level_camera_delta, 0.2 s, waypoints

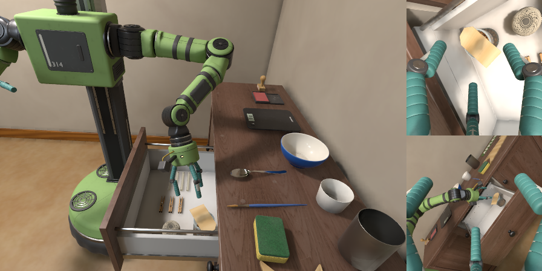R -474 224 485, 89 8 -45, -46 28 -85, 102. L -2 530 453, 25 86 -44, -96 26 -4, 77. Camera 727, 3 58 81, 100 -6 0

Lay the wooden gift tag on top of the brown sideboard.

R500500500500500500501 L530540498499501500500
